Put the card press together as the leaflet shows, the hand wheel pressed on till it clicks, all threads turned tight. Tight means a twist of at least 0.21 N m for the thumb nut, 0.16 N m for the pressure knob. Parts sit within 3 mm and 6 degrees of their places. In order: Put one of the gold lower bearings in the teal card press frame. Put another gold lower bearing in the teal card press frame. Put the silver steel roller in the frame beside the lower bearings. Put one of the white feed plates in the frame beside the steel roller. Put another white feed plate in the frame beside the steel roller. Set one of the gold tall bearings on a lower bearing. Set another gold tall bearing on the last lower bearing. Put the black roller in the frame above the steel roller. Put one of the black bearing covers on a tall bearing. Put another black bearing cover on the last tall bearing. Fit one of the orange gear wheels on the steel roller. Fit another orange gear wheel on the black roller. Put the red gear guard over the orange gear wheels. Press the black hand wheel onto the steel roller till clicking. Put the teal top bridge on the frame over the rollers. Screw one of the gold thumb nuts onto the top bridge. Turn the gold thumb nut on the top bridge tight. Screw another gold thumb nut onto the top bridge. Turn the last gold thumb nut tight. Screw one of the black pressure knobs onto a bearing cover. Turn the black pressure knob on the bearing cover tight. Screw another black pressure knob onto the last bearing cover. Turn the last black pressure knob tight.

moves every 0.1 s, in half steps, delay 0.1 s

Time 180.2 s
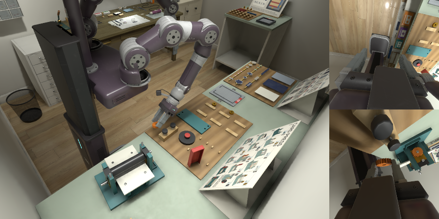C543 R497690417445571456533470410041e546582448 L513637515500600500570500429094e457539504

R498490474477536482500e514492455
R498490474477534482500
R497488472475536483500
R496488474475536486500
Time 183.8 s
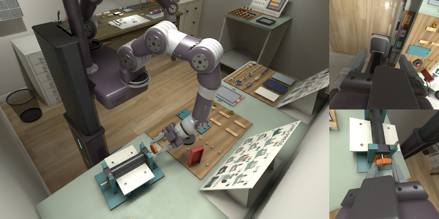C543 R498686376426565483448459575041e536578390 L513637515500600500570500429094e457539504

R497504502
hold
hold
hold
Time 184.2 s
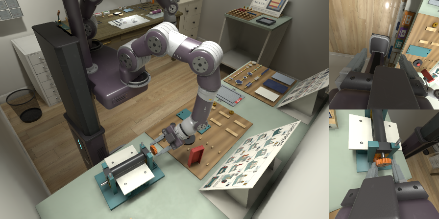C543 R498686377426565483447459575041e536579390 L513637515500600500570500429094e457539504

R495498496
R490498497
R488498497
R488498494
R488498494
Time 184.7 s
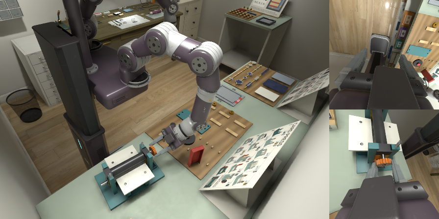C543 R496686376426565483447459575041e535578388 L513637515500600500570500429094e457539504

R489498495
R491498494
R490498493
R488498494
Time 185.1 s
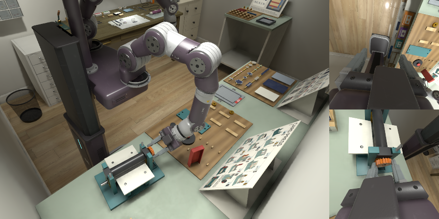C543 R494686374426565483447459575041e533578387 L513637515500600500570500429094e457539504

R489498495
R493498497
R497498500
hold
